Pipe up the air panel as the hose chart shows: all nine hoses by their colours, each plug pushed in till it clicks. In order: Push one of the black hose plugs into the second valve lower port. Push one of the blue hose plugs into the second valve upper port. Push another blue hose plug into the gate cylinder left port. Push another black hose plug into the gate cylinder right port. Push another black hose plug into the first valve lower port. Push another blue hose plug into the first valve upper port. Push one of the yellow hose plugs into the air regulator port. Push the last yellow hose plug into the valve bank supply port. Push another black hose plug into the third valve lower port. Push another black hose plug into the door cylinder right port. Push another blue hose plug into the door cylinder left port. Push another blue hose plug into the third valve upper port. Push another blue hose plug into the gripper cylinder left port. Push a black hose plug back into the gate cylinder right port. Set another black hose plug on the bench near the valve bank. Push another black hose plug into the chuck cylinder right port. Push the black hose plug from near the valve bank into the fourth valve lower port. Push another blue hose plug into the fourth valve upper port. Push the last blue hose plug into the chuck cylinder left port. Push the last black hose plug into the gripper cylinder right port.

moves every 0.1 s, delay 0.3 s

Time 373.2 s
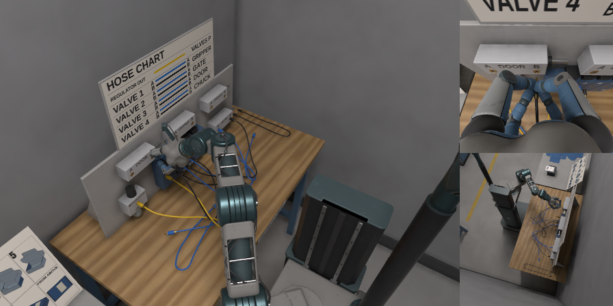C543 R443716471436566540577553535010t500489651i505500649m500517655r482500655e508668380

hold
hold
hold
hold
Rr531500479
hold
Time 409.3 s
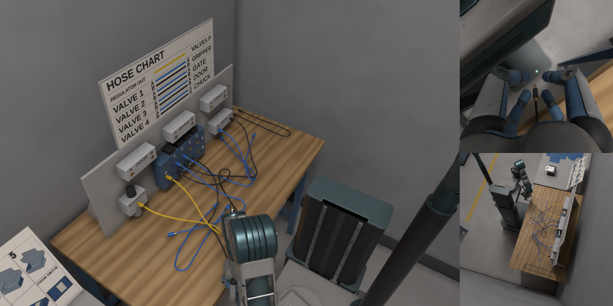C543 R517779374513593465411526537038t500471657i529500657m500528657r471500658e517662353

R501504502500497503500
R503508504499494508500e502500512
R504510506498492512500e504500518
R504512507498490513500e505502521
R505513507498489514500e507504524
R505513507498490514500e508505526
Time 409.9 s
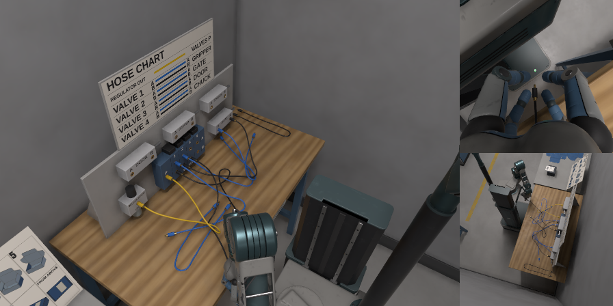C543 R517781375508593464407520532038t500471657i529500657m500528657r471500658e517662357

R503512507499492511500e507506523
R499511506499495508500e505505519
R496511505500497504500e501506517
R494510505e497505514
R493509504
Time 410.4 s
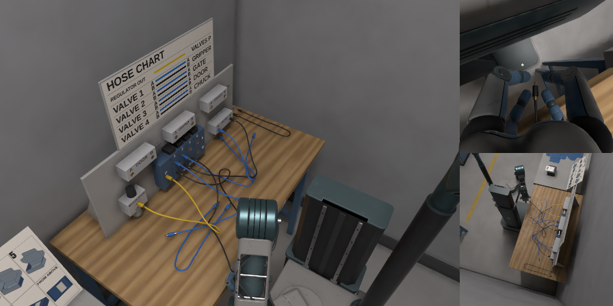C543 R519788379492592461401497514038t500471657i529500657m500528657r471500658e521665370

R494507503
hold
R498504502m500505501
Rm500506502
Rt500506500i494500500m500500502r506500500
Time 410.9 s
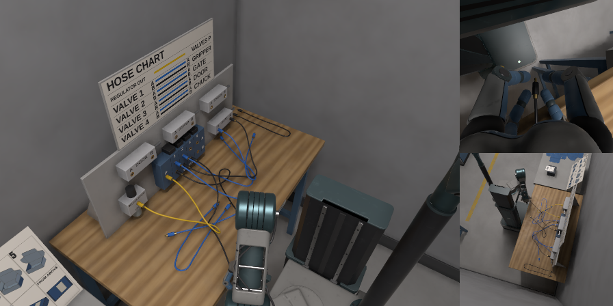C543 R516791381490592461401495512033t500471657i529500657m500524656r471500658e520667375

Rt500509500i491500500m500497502r509500500
Rt500506498i490500496m500493498r511500496
Rt500514493i477500489m500480490r523500488
Rt500520488i469500480m500470480r533500479
Rt500519489i472500481m500469479r534500478
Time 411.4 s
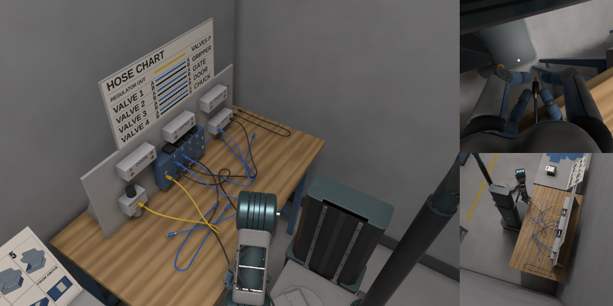C543 R516792381490592462401494512022t500479657i521500657m500519656r478500658e520667375

Rt500512493i481500487r533500478
hold
Ri482500488m500473481
hold
hold
hold
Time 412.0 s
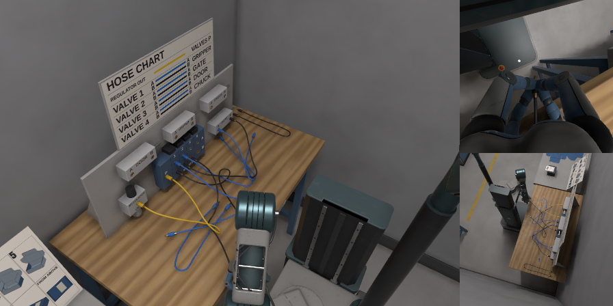C543 R516792381491592462401495512007t500489651i508500650m500515654r481500656e520667375

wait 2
Rm499473481
R499499501500502497500m499473481
R499496501500503495500m499473481
R498491503500505492500m499473481r533500477
R497487503500508488500m499473481
R496484503500509487500m499473481
R496483503500510487500m499473481
R497483504500510487500m499473481
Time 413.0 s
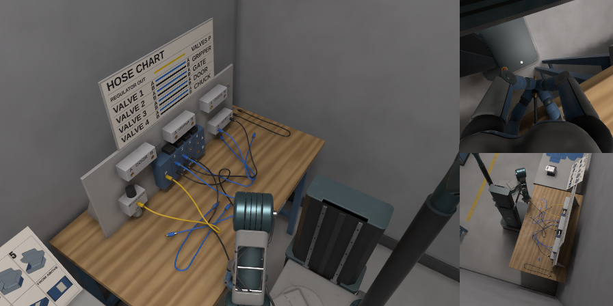C543 R515789382498593462402506520007t500489651i508500650m500515654r481500656e516665372

R496482505499509487500i483500488m499473481
R495480507496508489500m499473481
R493476510491507492500m499473481
R492474512488507494500m499473481
R492473512486507495500m498473481
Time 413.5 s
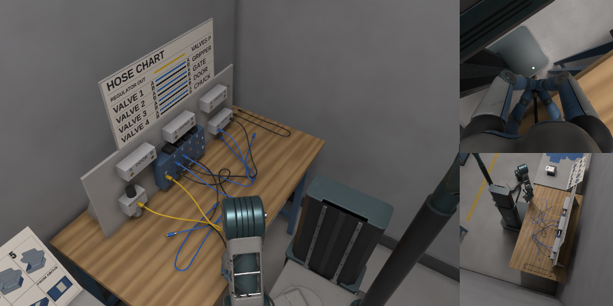C543 R514779385513591460411529536007t500489651i508500650m500515654r481500656e510663367

R493475511487507497500m498473481
R494481509489505498500m498473481
R496488505493503499500i481500487m498473482
R498495502m498473482
Rm498473482
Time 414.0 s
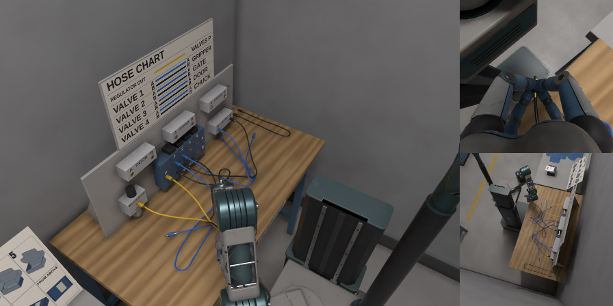C543 R510766390514580441418543539007t500489651i508500650m500515654r481500656e507665377

R501500500499500500500m498473482
Rm498473482
Rm498473482
R497498501500501500500m498473482
R492493504499503500500m498473482
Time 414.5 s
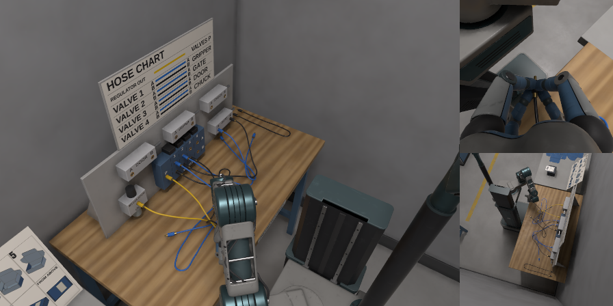C543 R509764390514577437420546538007t500489651i508500650m500514654r481500656e507665378

R484485508498507500500m498473482
R475476512497511500500m498473482
R471471514497514500500m498473482
R472471515497514501500m498473482
R473472515496515502500m498474482r533499477
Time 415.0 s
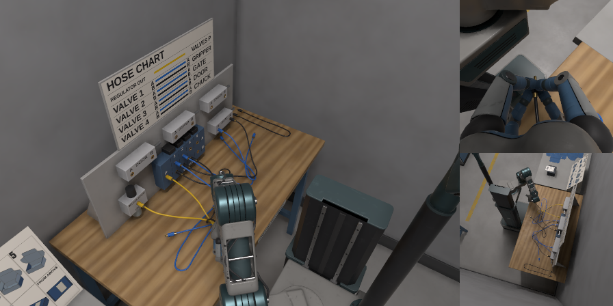C543 R504759393510576435423547543007t500489651i508500650m500514654r481500656e508665380

R474473515495516502500m498474482r533499477
R475475514495518502500i482500487m498474482r533499477
R477480513495519503500m498474482r533499477e518499536
R480484513495519503500m498474482r533499477e520497526
R482487514495520503500m498474482r533499477e519497518
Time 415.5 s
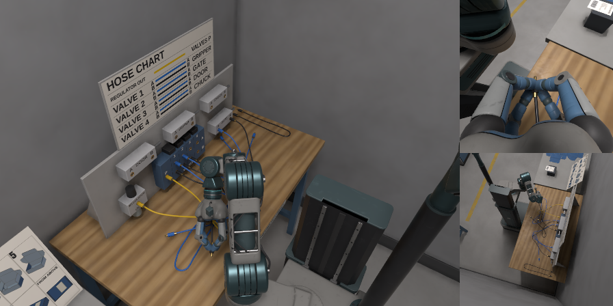C543 R488744401494573432436549559007t500489651i507500650m500514654r481500656e515661401

R482489514496520503500m497474482r533499477e516498511
R482490513497519503500m497474482r533499477e513497505
R482489514498519502500m497474482r533499477e512496500
R482489514498519502500m497474482r533499477e511496497
R481489513498519502500m497474482r533499477e510496495
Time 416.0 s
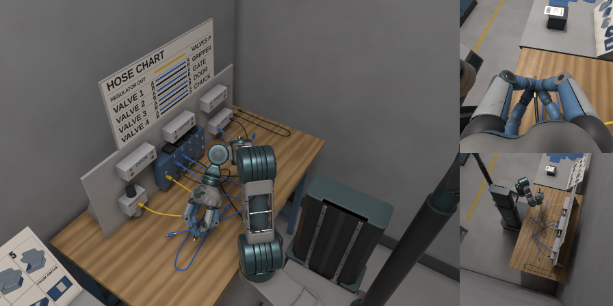C543 R475736409466569435459551576007t500489651i507500650m500514654r481500656e523660408

R481489514498519502500m497474482r533499477e509495493
R482489514498519502500m497474482r533499477e508495491
R484490516499519502500m497474482r533499477
R485489518499519501500m497474482r534499477
R488489521499519501500m497474482r534499476
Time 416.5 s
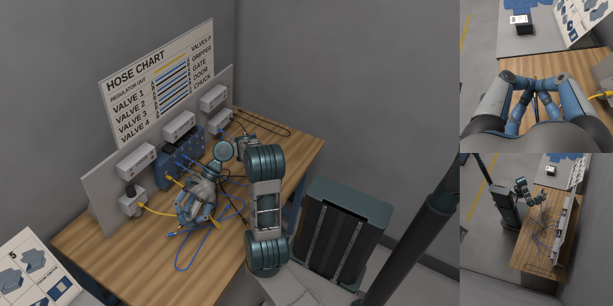C543 R466730416447566447483553583007t500489651i507500650m500514654r481500656e528657406

R491488524500518501500m497474482r534499476
R493488526500518501500m497474482r533499476
R493488527500519500500m497474482r533499476
R494488528501519500500m497474482r534499476
R494488527501518500500m497474482r534498476
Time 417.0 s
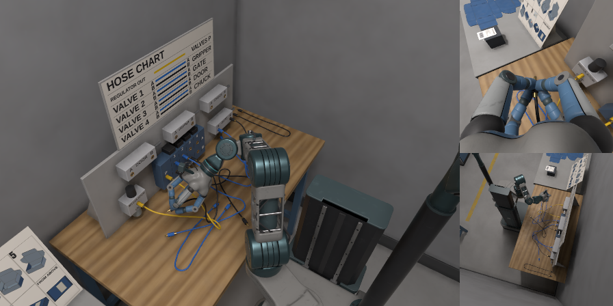C543 R459724429430564469513555583007t500489651i507500650m500514654r481500656e529656400

R494488527501518500500m497474482r534498476
R493489527500518500500m497474482r534498476
R493490526500518500500m497474482r534498476
R494493525501519500500m497474482r534498476
R493497523501519501500m497474482r534498476
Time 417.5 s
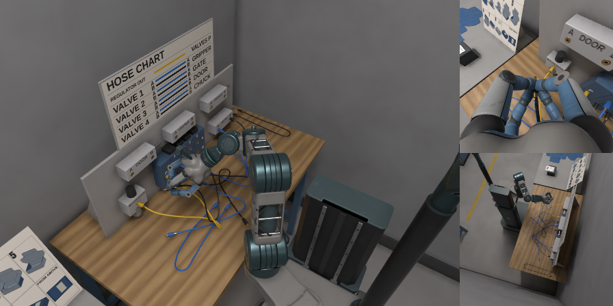C543 R455717444424564494540555574007t500489651i507500650m500514654r481500656e529654393

R493500521501518501500m497474482r534498476
R494502522501518501500m496474482r534498476
R494502521501519501500m496474482r534498476
R493503520501518500500m496474482r534498476
R492503519501517500500m496474482r534498476
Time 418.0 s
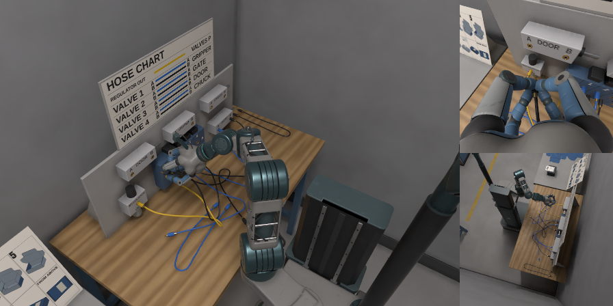C543 R452716457425563517560555558006t500489651i507500650m500514654r481500656e525654387

R489504519501513500500m496474482r534498476
R486505516501509500500m496474482r534498476
R486506512501505500500m496474482r534498476
R489505507m496474482r534498476
R494502503m496474482r534498476
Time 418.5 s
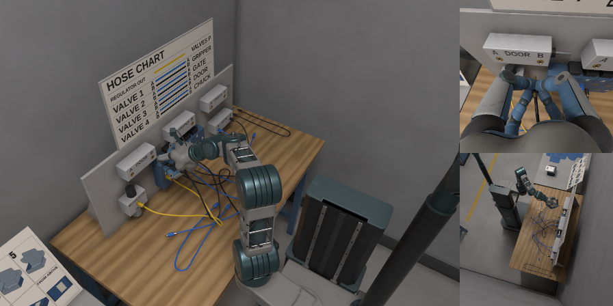C543 R448717468432562538573556540006t500489651i507500650m500514654r481500656e520654384

R498500501m496474482r534498476
Rm496474482r534498476
Rm496474483r534498476
Rm496474483r534498476
Rm496474483r534498476
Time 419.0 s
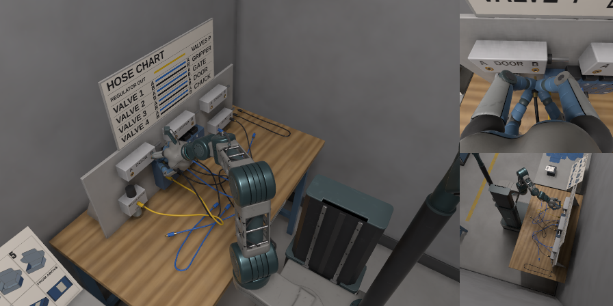C543 R444719471433562541574555538006t500489651i507500650m500514654r481500656e518655386

R499500500m496474482r534498476
R496499502501502503500m496474482r534498476
R494497503503503505500m496474482r534497476
R494498503503503504500m496474482r534497476
R495499503502502502500m496474483r534497476
R496502502m496474483r534497476
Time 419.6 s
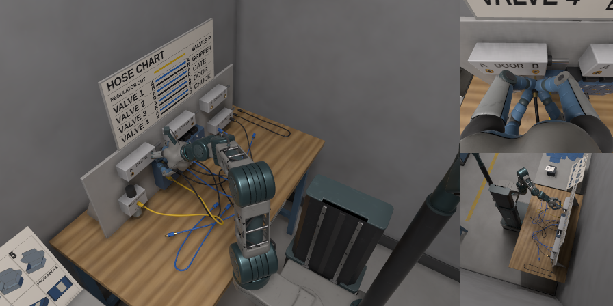C543 R442718472431558544573558537006t500489651i507500650m500514654r481500656e517655386

R497502502m496474483r534497476
R498502501m496474482r534497476
R498502501m495474482r534497476
R498501501m495474482r534497476
R497500501t500510494m495474483r534497476
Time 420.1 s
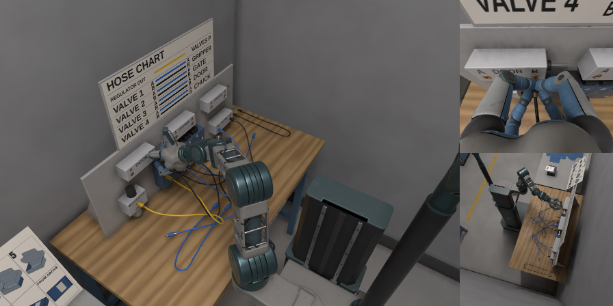C543 R440719473431557546572558537006t500489651i507500650m500514654r481500656e516655386

Rm495474483r534497476
Rm495474483r534497476
Rm495474483r534497476
Rm495474482r534497475
R498500501500500501500m495474482r534497475
R497500501501500502500m495474483r534497476
R495500503502499502500m495474483r534497476
R492500504501499502500m495474483r534497476
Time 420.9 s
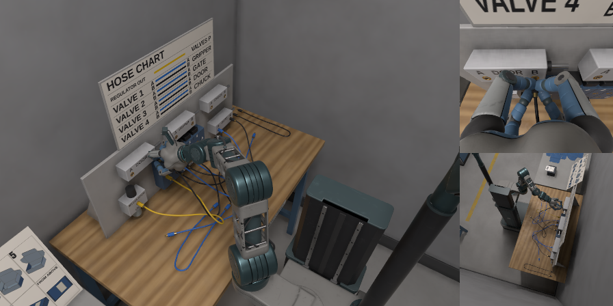C543 R440719473431556546572559537006t500489651i507500650m500514654r481500655e516655387

R490500505m495474483r534497476
R490499505501500501500m495474483r534497476
R492499504m495474483r534497476
Rm500472481r532500479
R494500503
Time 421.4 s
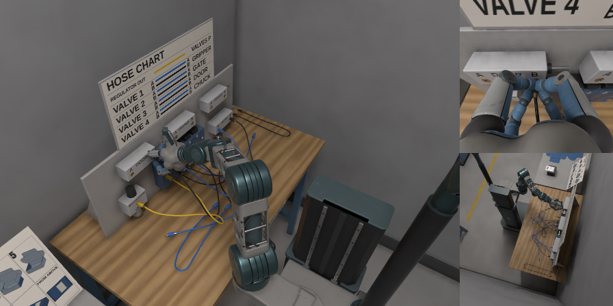C543 R438719475430554546571560538006t500489651i507500650m500514654r481500656e515656389

R496500501
R497500500
hold
Rr532500478
hold
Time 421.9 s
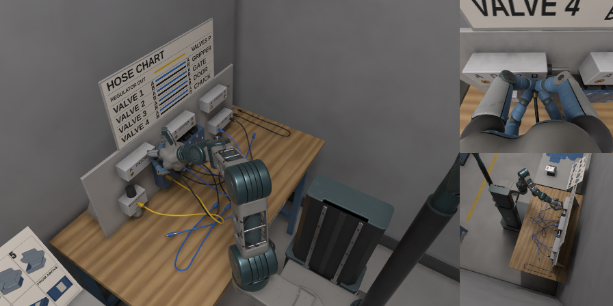C543 R438719475429554546570560538006t500489651i507500650m500514654r481500656e515656388

hold
R498499500t500507495i487500491m500480487r524500486
R499499499t500502499i496500498m500494497r507500497
R501500498t500499500i501500500m500501500r499500500
R502500498t500497500i503500500m500503500r497500500
R505499496t500496500i504500500m500504500r496500500
R507498495r497500499
R505498497t500499500
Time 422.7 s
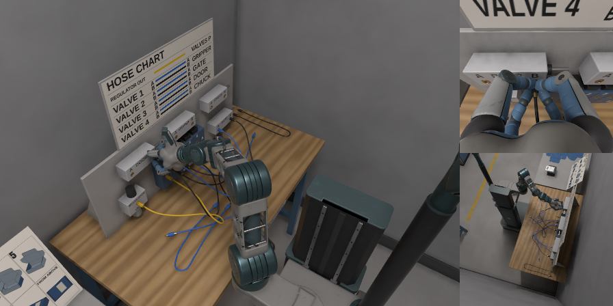C543 R438719474429553546570560539011t500487652i509500650m500517655r479500656e515655388

Rt500498501i504500501m500503500r499500500
Rt500494503i509500504m500505501r498500501
Rt500491505i512500506m500506502r497500502
Rt500492504i511500505m500506502r497500501
Rt500494503i508500504
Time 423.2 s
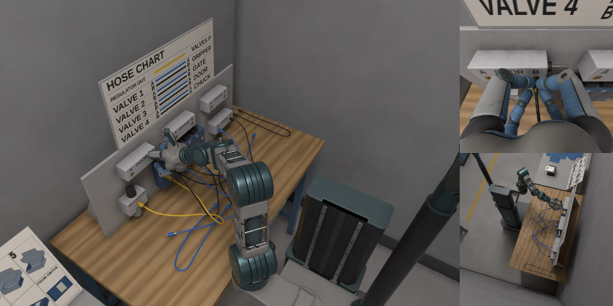C543 R440718473429553546570560539019t500483652i514500651m500521655r476500656e516655386

Ri505500502
Ri503500501r499500500
Rt500499500
Rt500499500
R501499499i501500500
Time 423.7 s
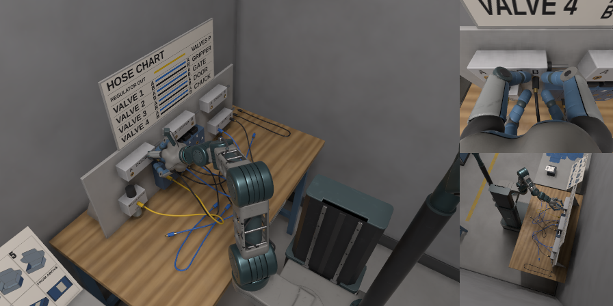C543 R440718473429553546570560539036t500472657i528500657m500528657r472500657e516655386

R504495497
R509488494
R516480488499500498500
R520475480498500497500
R518479469497500496500e515497465
R513487459496500494500
R510495452496500494500
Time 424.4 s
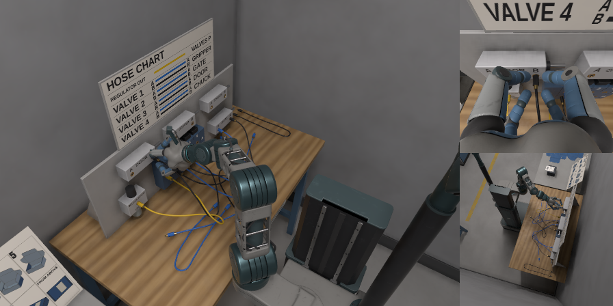C543 R445712469430555546571559538037t500472657i528500657m500528657r472500657e520654378

R507499447496499494500
R507501446495499493500
R507501447495500493500
R507501446496500493500
R507503448496500493500
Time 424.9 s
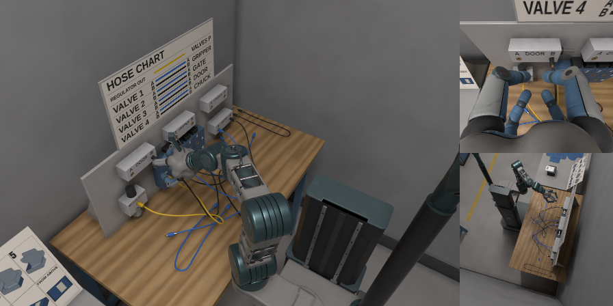C543 R452707445435563542576555535037t500472657i528500657m500528657r472500657e526656354

R506511455495499494500
R504521463495499494500
R503533472496500493500
R503542479496500493500
R502541485496500494500
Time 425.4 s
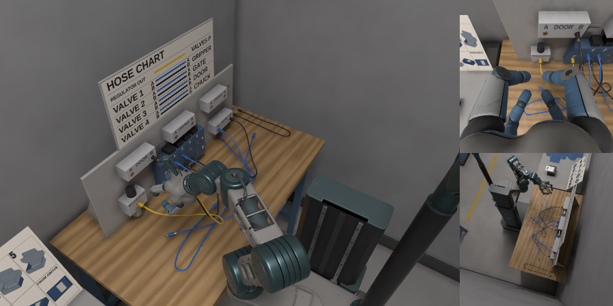C543 R456713417443574536582548531037t500472657i528500657m500528657r472500657e531662335

R502534489497500496500e492494498
R501531489498500496500e477489492
R501537486497500495500e467483493
R502545484497500495500t500503500i497500500m500498500r503500500e469483502
R504548484497500495500t500505500i496500500m500496500r504500500e477487511
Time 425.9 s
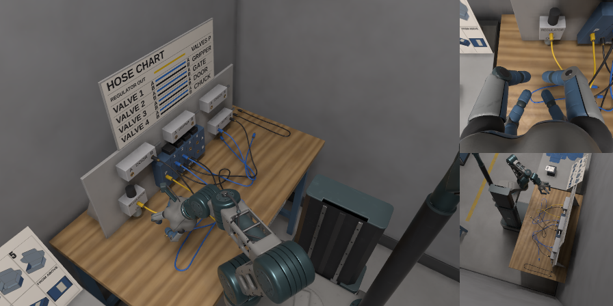C543 R457733409451581532586542528037t500472657i528500657m500528657r472500657e527659332

R504545484497500495500t500505500i496500500e482492516
R502535488t500505500i496500500m500496500r504500500e487496514
R501523492500500498500i496500500m500496500r504500500e491499509
R501511496t500502499i498500499m500498499r502500499
Rt500507497i489500496m500490496r511500496
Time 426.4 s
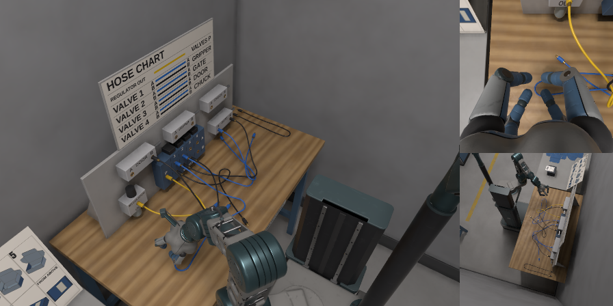C543 R458755401457586527589536526028t500477657i525500657m500524657r475500657e515653337

R501501500t500501500i498500500m500499500r501500500
Rt500505498i492500497m500493497r508500497
R500500500t500497501i503500502m500503502r497500502
Rt500497501i503500502m500503502r497500502
hold
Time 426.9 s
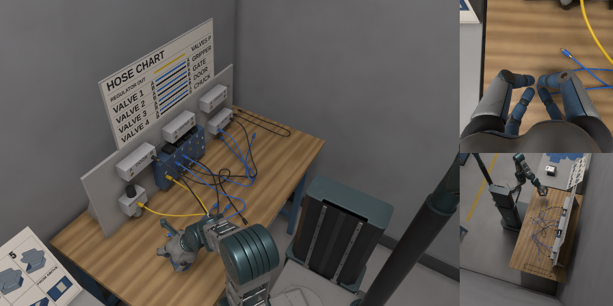C543 R459759400458587527590535526016t500482656i517500656m500518655r483500655e514653339

hold
hold
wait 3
R500508501
R500518501
R499528502
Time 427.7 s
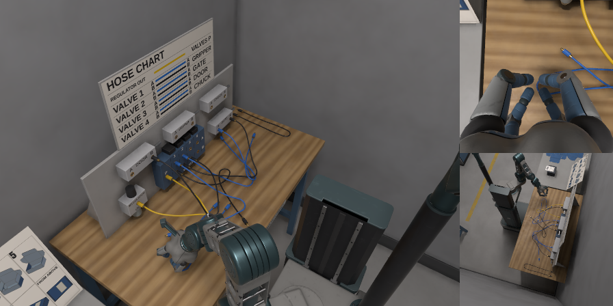C543 R458759400458587527590535526022t500480657i520500657m500520657r480500657e514653339

R499533503e484509526
R500533502e485513525
R501529500e488514522
R500521502e491511516
R500515499e495508509
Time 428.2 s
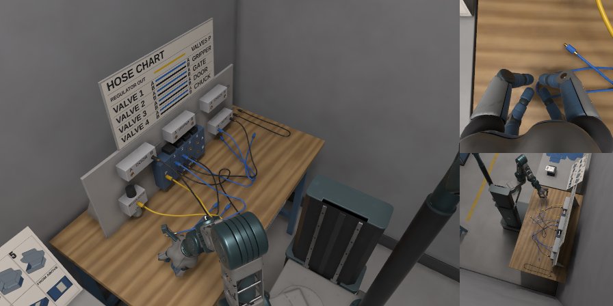C543 R458774401458587527590535526022t500480657i520500657m500520657r480500657e507657351

R500508491500496500500
R499503483500491500500e506504494
R499502474500487500500e509504487
R499501467500484500500r498500501e511505485
R498501466499483500500m500502501e512503484
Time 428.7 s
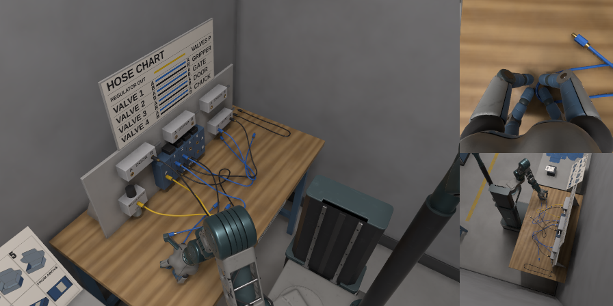C543 R458780398457587524588535532021t500480657i520500657m500519657r481500657e506661355

R498501465499482500500r497500501e511503487
R501501464500483500500m500502502r497500502
R503501463500484500500m500503502r496500502
R507502462499485500500e512501487
R512502459499486500500e515500485
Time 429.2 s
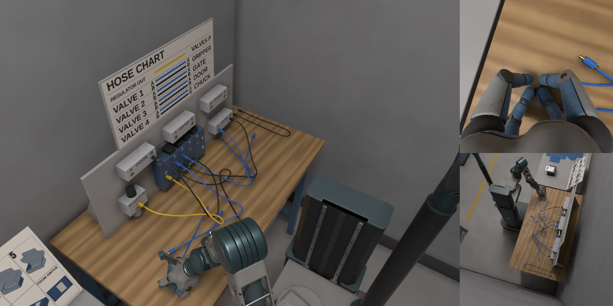C543 R457780382451587512576535555021t500480657i520500657m500519657r481500657e511662347

R515502457499487500500e516499484
R514502459499488500500r495500501e516498484
R513502463499490499500m500504501e516500484
R511500469499492499500r495500502e512499487
R506493482499494499500m500504502e511496488
